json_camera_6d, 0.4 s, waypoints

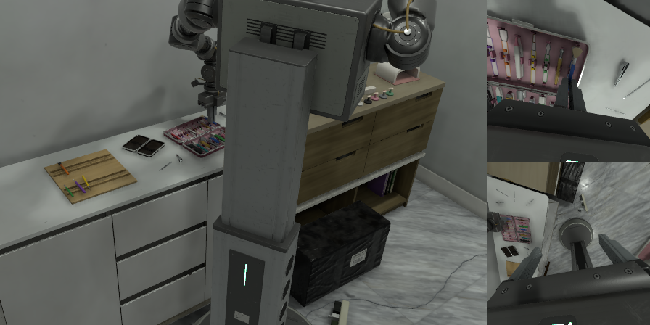R 278 -418 1706, -6 84 54, 91 27 -31, 110. L -128 -173 2145, -6 84 54, 70 -35 62, 5. Base. Camera 1828, 6 -84 -54
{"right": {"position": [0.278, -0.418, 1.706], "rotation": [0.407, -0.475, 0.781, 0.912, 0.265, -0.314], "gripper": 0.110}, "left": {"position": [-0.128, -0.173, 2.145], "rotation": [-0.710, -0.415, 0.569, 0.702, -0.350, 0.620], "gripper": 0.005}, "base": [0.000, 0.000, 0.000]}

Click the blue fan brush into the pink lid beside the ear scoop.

{"right": {"position": [0.279, -0.418, 1.706], "rotation": [0.407, -0.474, 0.781, 0.912, 0.266, -0.313], "gripper": 0.110}, "left": {"position": [-0.129, -0.165, 2.152], "rotation": [-0.710, -0.417, 0.568, 0.702, -0.346, 0.623], "gripper": 0.000}, "base": [0.000, 0.000, 0.000]}
